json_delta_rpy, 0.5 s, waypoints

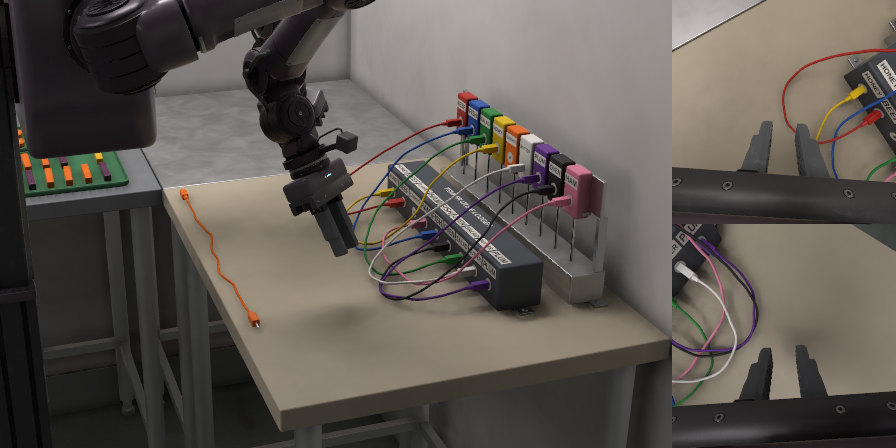R 398 -130 104, 31 -36 -88, -76 -65 0, 23. L 455 229 131, 34 28 -90, 77 -64 9, 23. Base. Camera -131 -1575 812, 31 86 -40, 94 -34 0

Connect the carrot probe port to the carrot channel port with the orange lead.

{"right": {"position": {"x": -115.4, "y": 5.8, "z": -30.3}, "rotation": {"roll": -0.3, "pitch": 0.2, "yaw": -26.6}}, "left": {"position": {"x": -148.4, "y": 116.4, "z": -55.0}, "rotation": {"roll": 3.6, "pitch": 2.2, "yaw": 27.0}}}
